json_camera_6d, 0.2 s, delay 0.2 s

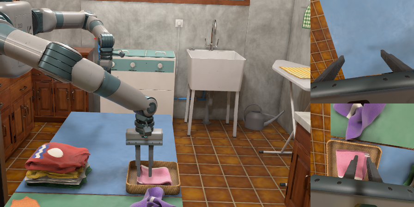R -40 253 1312, -1 96 29, -100 -1 0, 30. L -261 -75 1912, -4 95 30, -3 30 -95, 126. Base. Camera 1476, 3 -95 -30
{"right": {"position": [-0.040, 0.253, 1.312], "rotation": [-0.001, 0.295, -0.956, -1.000, -0.009, -0.001], "gripper": 0.030}, "left": {"position": [-0.261, -0.075, 1.912], "rotation": [0.999, 0.042, -0.018, -0.029, 0.295, -0.955], "gripper": 0.126}, "base": [0.000, 0.000, 0.000]}

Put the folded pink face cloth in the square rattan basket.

{"right": {"position": [-0.045, 0.287, 1.320], "rotation": [-0.001, 0.298, -0.955, -0.998, 0.064, 0.021], "gripper": 0.030}, "left": {"position": [-0.261, -0.075, 1.912], "rotation": [0.999, 0.042, -0.018, -0.029, 0.295, -0.955], "gripper": 0.126}, "base": [0.000, 0.000, 0.000]}
